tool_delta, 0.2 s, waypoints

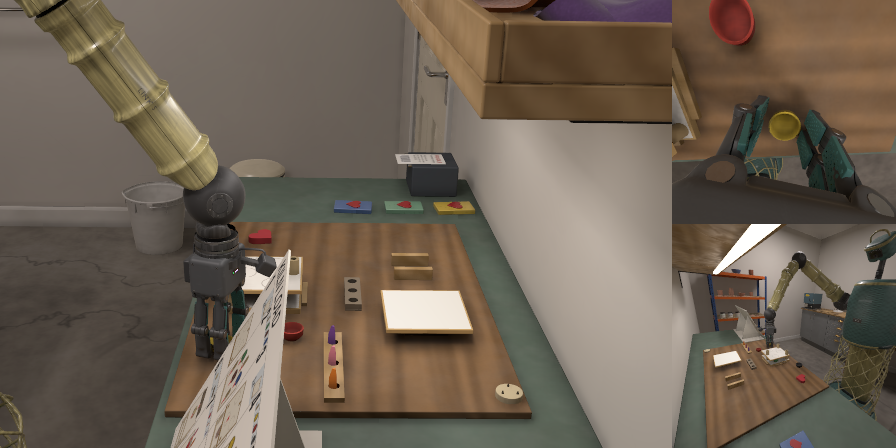R -163 626 1064, 1 100 0, -32 1 -95, 50. Base. Camera 660, 1 38 93, 100 -2 0

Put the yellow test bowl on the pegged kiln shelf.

R500500500500500500481 B500500500
